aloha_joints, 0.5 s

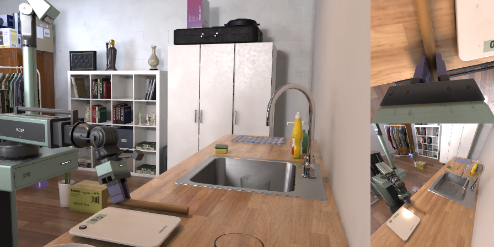R joints 13 24 24 -5 -64 -14, 559 -134 935, 40 -17 -90, 0 -98 19, 19. Torso joints 629. Base. Camera 1034 -949 1252, -32 94 -11, 94 33 1
[0.231, 0.024, 0.024, -0.087, -1.122, -0.250, 0.21, 0.629, 0.000, 0.000, 0.000]

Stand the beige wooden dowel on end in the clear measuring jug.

[0.230, 0.023, 0.023, -0.090, -1.113, -0.248, 0.01, 0.673, 0.000, 0.000, 0.000]
